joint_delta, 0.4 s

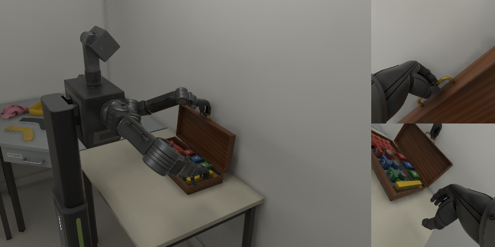R joints 78 93 -122 130 -9 -21 81, 381 -307 162, 23 8 -97, 90 36 24, 44, tips 12 11 105, 18 68 105, 3 68 105, -10 68 103, -23 69 92. L joints 50 9 -44 85 2 -71 43, 674 33 289, 36 -2 -93, -93 3 -36, 2, tips 13 -32 104, 18 -47 105, 4 -47 105, -11 -48 102, -23 -44 92. Torso joints 840. Base. Camera -394 -1358 1048, 50 75 -42, 84 -55 2

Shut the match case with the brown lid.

R500500500501499499500501t500501500i500500500m500500500r500500500 L461517501587468464511498t501487495i499504499m500504498r500502499l500500500 B500500500
